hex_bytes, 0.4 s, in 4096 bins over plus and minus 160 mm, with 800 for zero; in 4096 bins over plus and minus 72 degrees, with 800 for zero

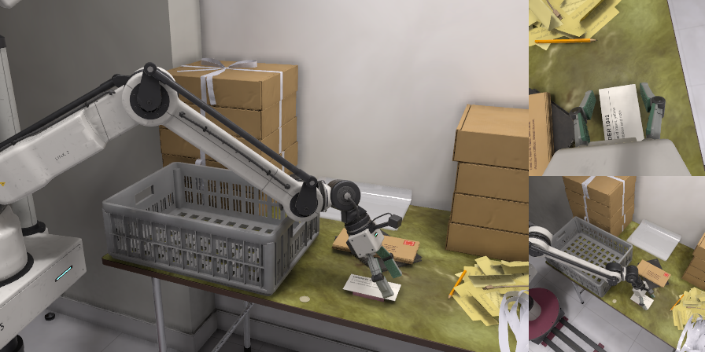R 300 709 1114, 49 84 -23, -41 -1 -91, 83. Base. Camera 741, 0 36 93, 100 1 0

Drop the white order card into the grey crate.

7FE80384D800800800572800800800
